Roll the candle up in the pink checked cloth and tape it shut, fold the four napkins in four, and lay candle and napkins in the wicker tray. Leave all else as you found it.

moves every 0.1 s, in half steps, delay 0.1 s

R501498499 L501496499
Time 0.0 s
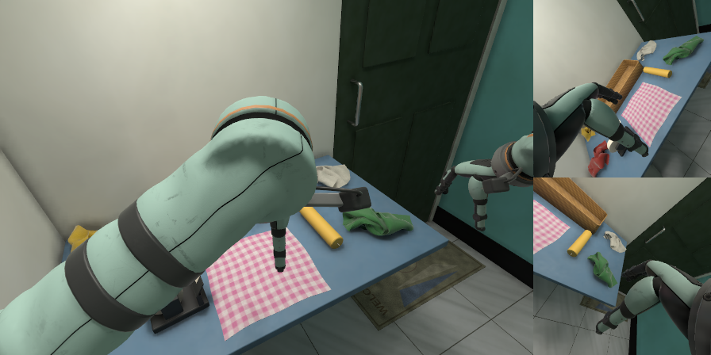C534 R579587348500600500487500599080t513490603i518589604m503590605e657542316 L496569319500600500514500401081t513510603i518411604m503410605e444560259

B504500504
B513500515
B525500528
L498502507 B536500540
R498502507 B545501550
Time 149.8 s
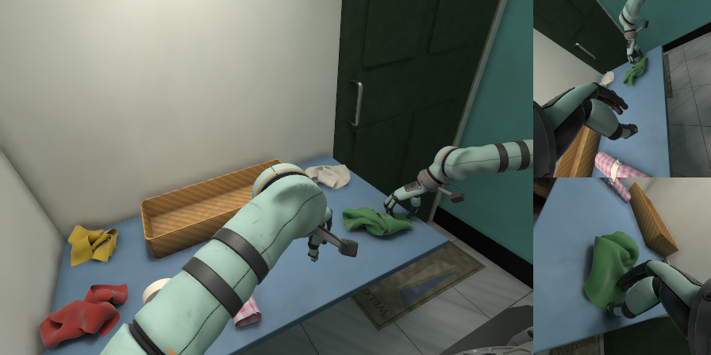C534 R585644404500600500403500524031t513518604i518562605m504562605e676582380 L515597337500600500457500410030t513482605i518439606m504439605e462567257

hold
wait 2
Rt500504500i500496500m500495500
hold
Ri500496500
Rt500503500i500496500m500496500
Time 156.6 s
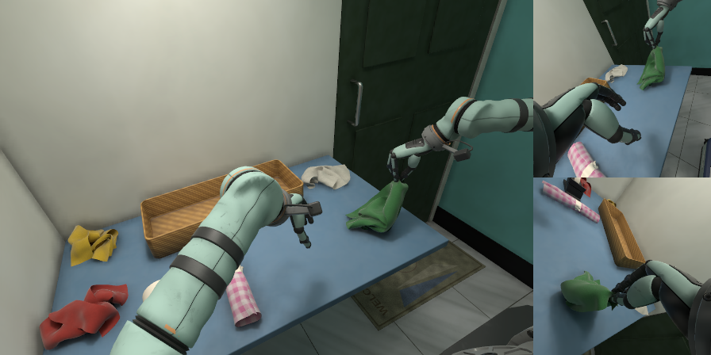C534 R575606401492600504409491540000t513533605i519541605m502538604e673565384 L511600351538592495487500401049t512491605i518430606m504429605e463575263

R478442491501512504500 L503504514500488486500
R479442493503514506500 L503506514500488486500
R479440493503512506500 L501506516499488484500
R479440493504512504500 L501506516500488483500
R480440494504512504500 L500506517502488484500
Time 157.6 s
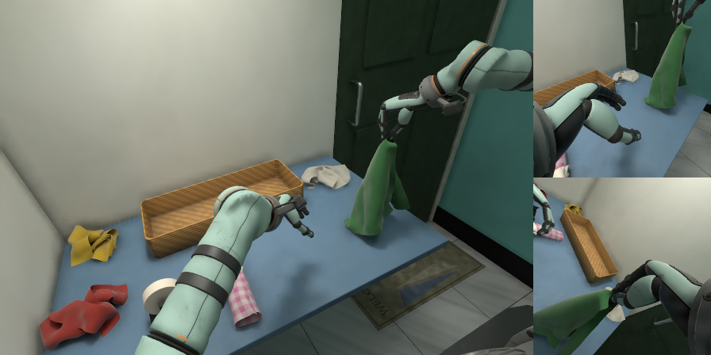C534 R562574399485598511422481560000t513533605i519541605m502538604e660549387 L512604361564577506510500401049t512491605i518430606m504429605e465585265

R482440493504512504500 L501506516503490486500
R483440494504512504500 L500506514503490486500
R485444496504510504500 L501506513502490487500
R487456496504508504500 L503504511502492490500
R492468497503506503500 L503502509502494493500
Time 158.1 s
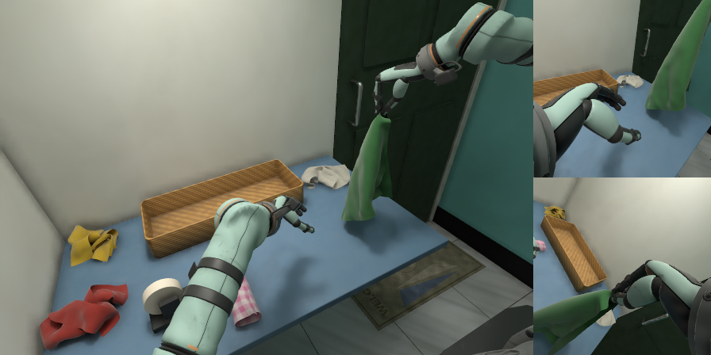C534 R556558398483597516429477567000t513533605i519541605m502538604e652539386 L512606366573567514520499402049t512491605i518430606m504429605e467592266

R497482497501504501500 L503500503
R501494499
hold
hold
hold
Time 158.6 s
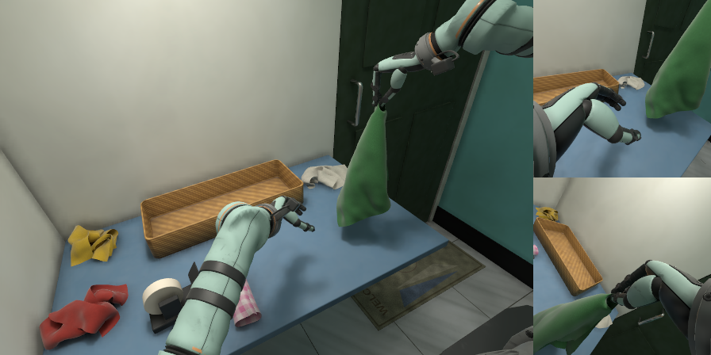C534 R555554398483597517432476569000t513533605i519541605m502538604e650537386 L512607367575564517522499403049t512491605i518430606m504429605e468593266

hold
hold
hold
hold
hold
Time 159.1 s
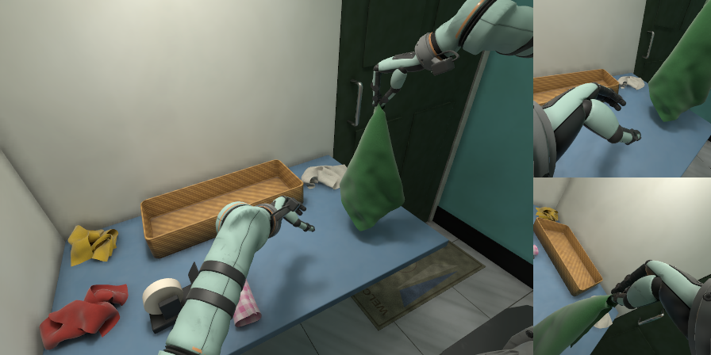C534 R555554398483597518431476569000t513533605i519541605m502538604e650537386 L512607367575564517522499403049t512491605i518430606m504429605e468593266

R504496499 L504496499
hold
hold
hold
hold
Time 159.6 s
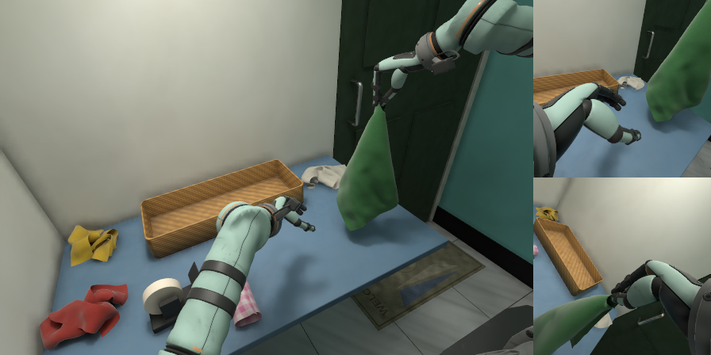C534 R555554398483597517431476569000t513533605i519541605m502538604e650537386 L512607367575564517522499403049t512491605i518430606m504429605e468593266

hold
hold
hold
hold
hold
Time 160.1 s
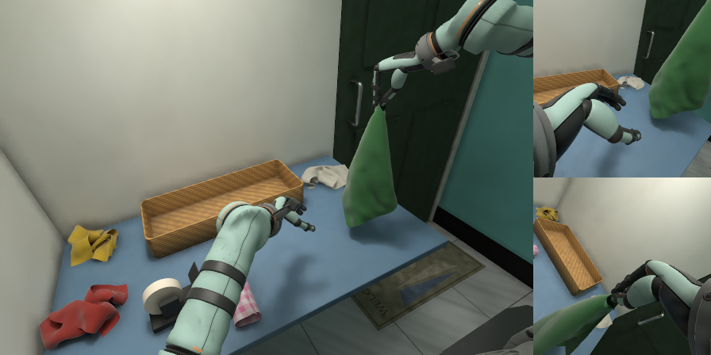C534 R555554398483597518431476569000t513533605i519541605m502538604e650537386 L512607367575564517522499403049t512491605i518430606m504429605e468593266

hold
hold
hold
hold
hold
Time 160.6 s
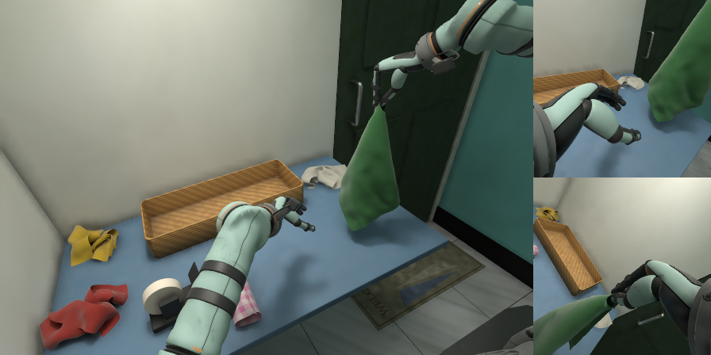C534 R555554398483597518431476569000t513533605i519541605m502538604e650537386 L512607367575564517522499403049t512491605i518430606m504429605e468593266

hold
hold
hold
hold
hold
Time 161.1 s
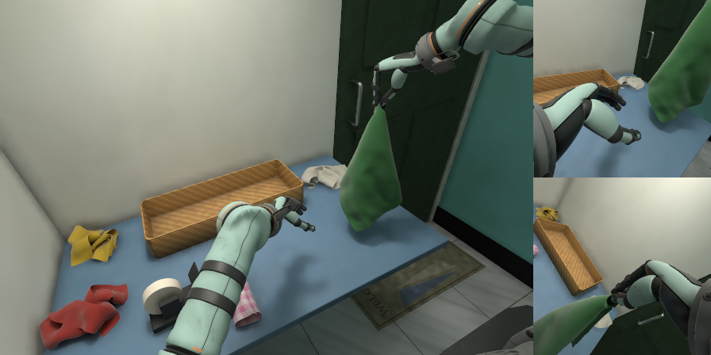C534 R555554398483597518431476569000t513533605i519541605m502538604e650537386 L512607367575564517522499403049t512491605i518430606m504429605e468593266

hold
hold
hold
hold
hold
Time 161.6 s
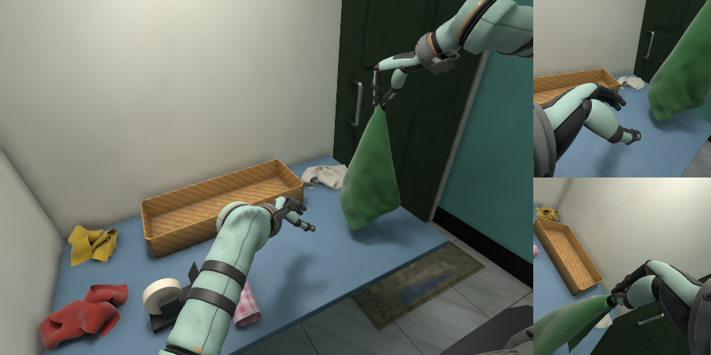C534 R555554398483597518431476569000t513533605i519541605m502538604e650537386 L512607367575564517522499403049t512491605i518430606m504429605e468593266

hold
hold
hold
hold
R503498497499494499500 L501496501501502499500
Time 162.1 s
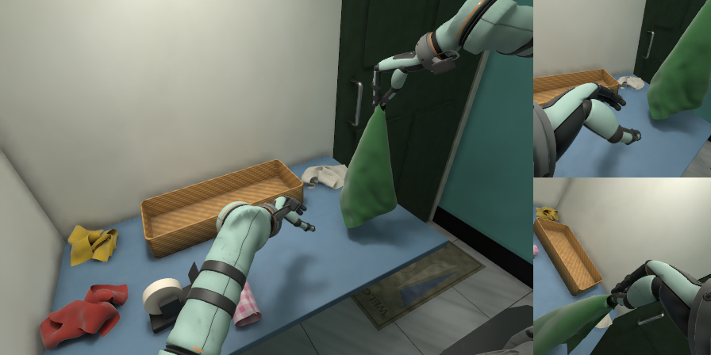C534 R555554398483597518431476569000t513533605i519541605m502538604e650537386 L512607367575564517522499403049t512491605i518430606m504429605e468593266

R501498496499490499500 L500496503
R501498496500484500500 L500496503500504500500
R503498494500478497500 L500496506501506501500
R506498494500476497500 L500494508501506501500
R504496496500476497500 L500494506500506500500
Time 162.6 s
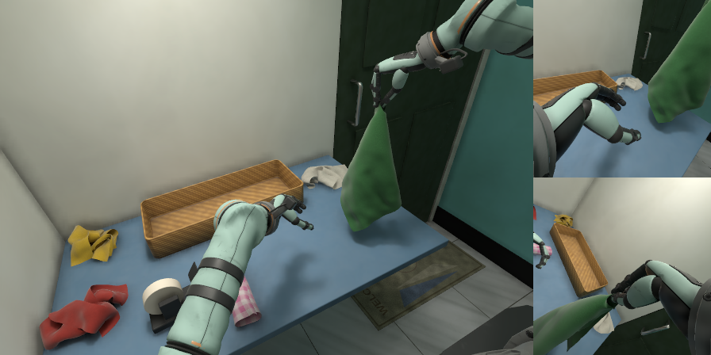C534 R555554397483597515422477558000t513533605i519541605m502538604e651539386 L512606368575564514519500402049t512491605i518430606m504429605e468594268

R503498494500476497500 L500494506500508500500
R502498493500476497500 L498494507500508500500
R503500494500476497500 L500494508500506500500
R504498493501474496500 L501496507500506500500
R504498493501474496500 L501494507500506500500
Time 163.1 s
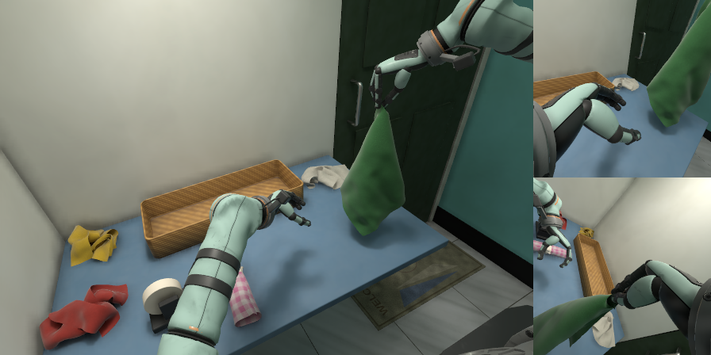C534 R555555395483598511410480538000t513533605i519541605m502538604e653543387 L511606371576564509512500401049t512491605i518430606m504429605e469594272

R504498493501476496500 L500494508500506500500
R503498492501476496500 L501496507499508501500
R502498493501476496500 L500496508501506501500
R503498494501476496500 L500494508501506501500
R504498493501476496500 L500494508500506500500
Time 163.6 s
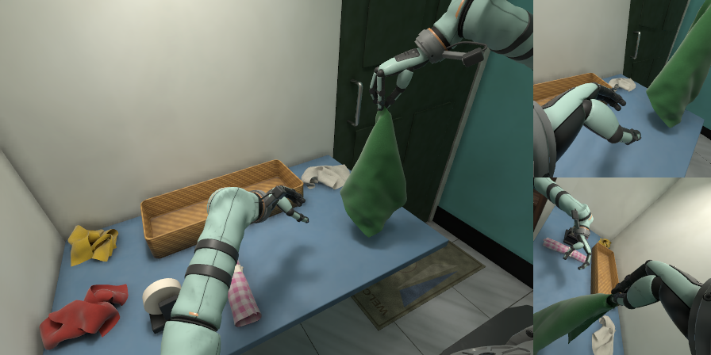C534 R555555394485598509402484515000t513533605i519541605m502538604e652546388 L511605373577564504505500400049t512491605i518430606m504429605e470594276

R503498492501476496500 L500494508500506500500
R504498493501476496500m502494497 L501494507500508500500
R504498493503476497500 L501494507500508500500
R503498492503476497500 L501494510500506500500
R504498493504476496500 L501496510500506500500
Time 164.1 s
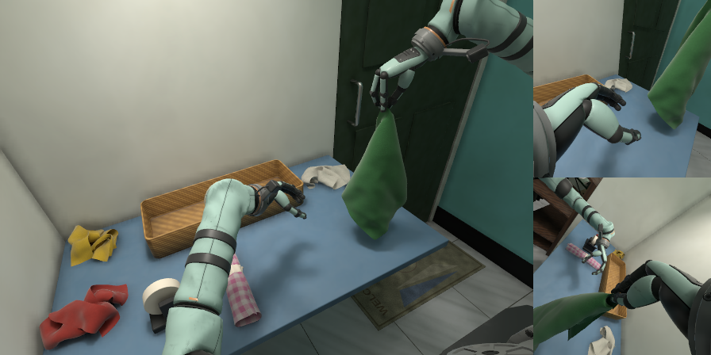C534 R556555392486599507401487491000t513533605i519541605m504539605e650548389 L510604376577564498498500400049t512491605i518430606m504429605e471594281

R504498493504476496500 L500496508501508501500
R503498492504476496500 L503494509501506501500
R504498493506476497500 L503494509500506500500
R506498492504476499500 L501494510500506500500
R506500492503476497500 L503494511500508500500
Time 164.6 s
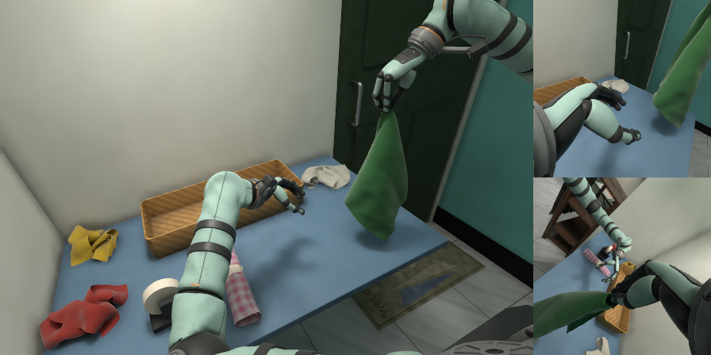C534 R557555391488599509406491468000t513533605i519541605m504539605e646549389 L510604379577564493491500400049t512491605i518430606m504429605e472594286

R506498492506476497500 L503494511500508500500
R504498493506476497500 L504494510501506501500
R504498490506476497500 L504494510501506501500
R504498490506476497500 L505496511500506500500
R506498492507476499500 L505494511499508501500
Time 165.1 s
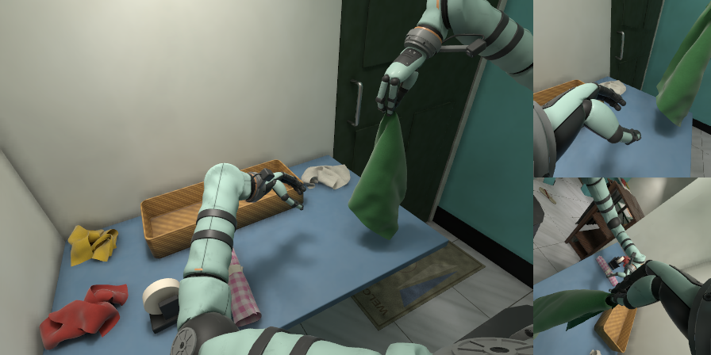C534 R558556389488599511416496446000t513533605i519541605m504540605e643550389 L511603382576564488485500401049t512491605i518430606m504429605e474593292

R506498492507476499500 L505494511500508500500
R504498490507476499500 L507494513500506500500
R504498490507476499500 L505496511501506501500
R507498490507476499500 L505494511501508501500
R507498490507476499500 L507494513500508500500
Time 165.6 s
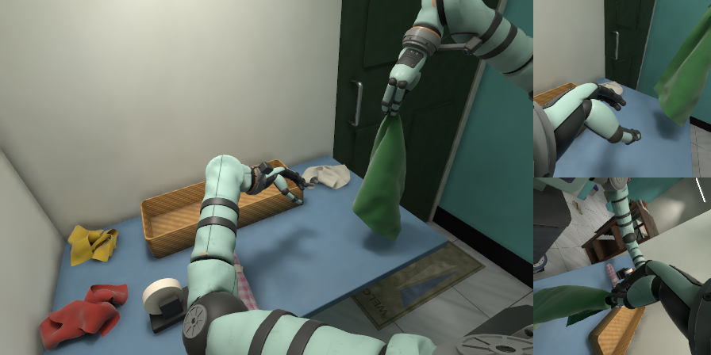C534 R558556387486598514431501428000t513533605i519541605m504540605e640549389 L512603386575564483477500403049t512491605i518430606m504429605e476591298

R506498492507476499500 L508494514500506500500
R504500490507476502500 L507494513500506500500
R506498489507476502500 L505494514501506501500
R507498490507476502500 L507494516501506501500
R507498490507478502500 L507494513500508500500
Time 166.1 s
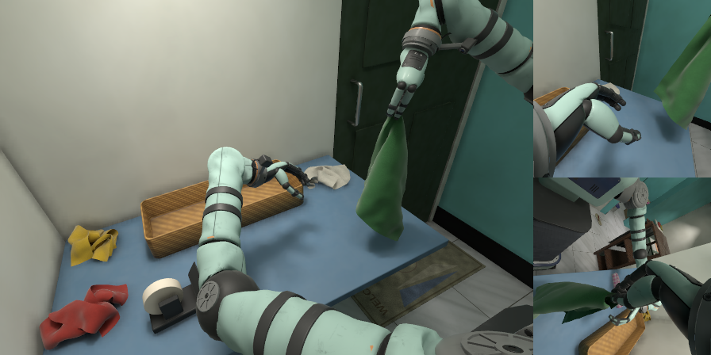C534 R559556385482597518450506414000t512533605i519541605m504540605e637549389 L513602390573564478471500404049t512491605i518430606m504429605e480589305

R506498492507480502500 L507496510499506501500
R504498493506482500500 L508496509500504500500
R504498493504488501500 L506494506500504500500
R503498494503494500500
L501496499501500501500
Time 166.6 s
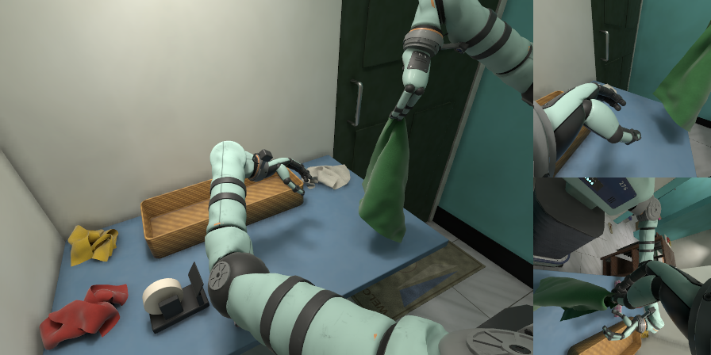C534 R560557384478596519464510407000t512533605i519541605m504540605e636549389 L514602393572564473465500406049t512491605i518430606m504429605e483586311

hold
hold
L503498497
hold
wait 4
L507494502501504501500t500497500
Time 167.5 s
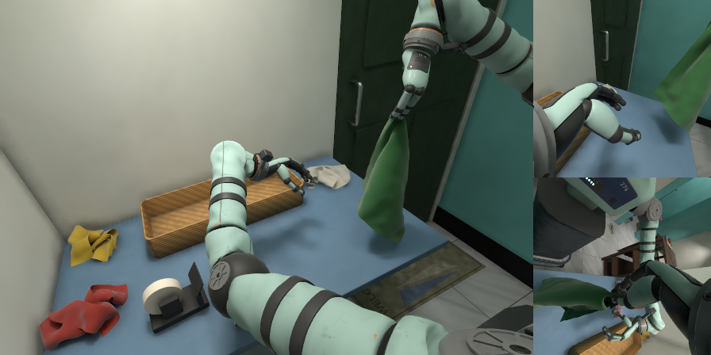C534 R560557383478596519464511407000t512533605i519541605m504540605e636549389 L514602393572564474466500406049t512491605i518430606m504429605e483586311

L517494506501508504500t501492500i500503500m500502500
L524492510501512507500t500498500i500502500
L531492512503516509500t500496500i500503500
L535492513506516509500t500502500i500501500m500502500
L537492515506516509500
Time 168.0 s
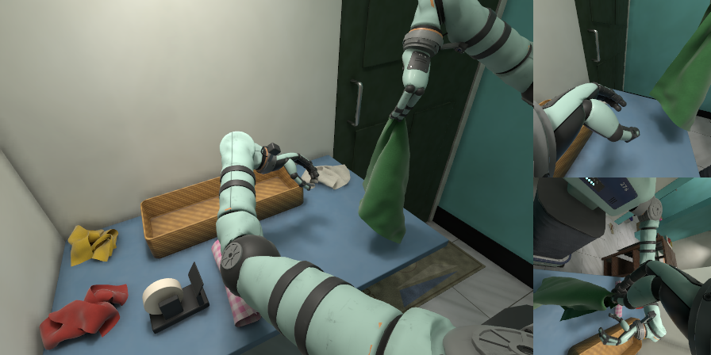C534 R560557384478596519464511407000t512533605i519541605m504540605e636549389 L519601396565568468456500410043t513487605i518432606m504431605e487583317

L535494513506518509500
L535494513506516509500
L535494513506514509500
L534494512506516509500
L534494512506516509500
